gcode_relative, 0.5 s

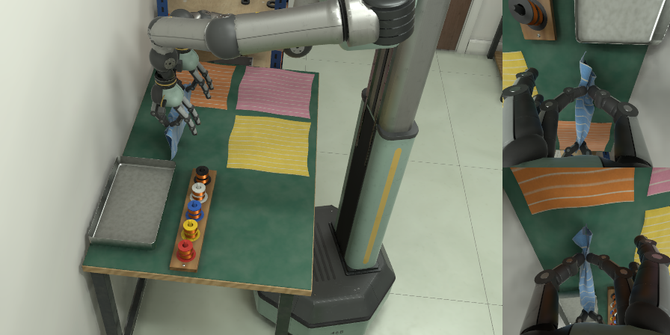R 482 -213 129, -2 1 -100, -95 31 2, 0, tips 0 -11 144, 23 78 145, 0 7 144, -23 78 145. L 542 -51 129, -2 0 -100, 95 -31 -2, 0, tips 0 11 144, 23 -78 145, 0 -6 144, -23 -78 145. Base. Camera 574 1286 1294, -15 -69 -71, -99 17 4

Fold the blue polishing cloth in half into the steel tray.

T1 G91 G1 X0.0 Y-0.9 Z35.7 A0.0 B0.0 C0.0 S0.1
T2 G91 G1 X0.2 Y0.5 Z36.4
